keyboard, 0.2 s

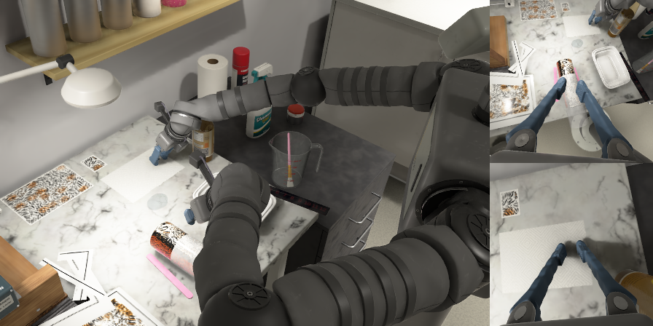R -206 978 1148, -39 87 31, 61 0 79, 23. L -53 760 713, -32 79 53, 85 0 52, 22. Camera 1047, 4 65 76, 100 -6 0

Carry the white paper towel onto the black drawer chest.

R> f2 x10
